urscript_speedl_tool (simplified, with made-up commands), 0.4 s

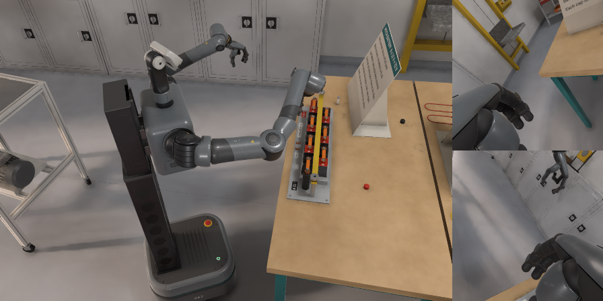R 233 1049 1368, -1 100 0, -40 0 92, 50, tips 16 13 123, 27 80 125, 6 80 124, -13 40 66. L -6 1027 1764, 0 100 0, -81 0 -59, 50, tips 17 -13 124, 27 -80 124, 6 -80 124, -13 -40 67. Base. Camera 1229, -5 68 73, 100 7 0

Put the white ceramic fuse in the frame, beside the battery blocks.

right: speedl(in_tool([0.000, 0.000, 0.000, 0.00, 0.00, 0.00]), a=5)
right: rq_move(122)
right: set_thumb([0.000, 0.000, 0.000])
right: set_index([0.000, 0.000, 0.000])
right: set_middle([0.000, 0.000, 0.000])
right: set_ring([0.000, 0.000, 0.000])
left: speedl(in_tool([0.000, 0.000, 0.000, 0.00, 0.00, 0.00]), a=5)
left: rq_move(121)
left: set_thumb([0.000, 0.000, 0.000])
left: set_index([0.000, 0.000, 0.000])
left: set_middle([0.000, 0.000, 0.000])
left: set_ring([0.000, 0.000, 0.000])
set_base([0.054, -0.001, -0.107])
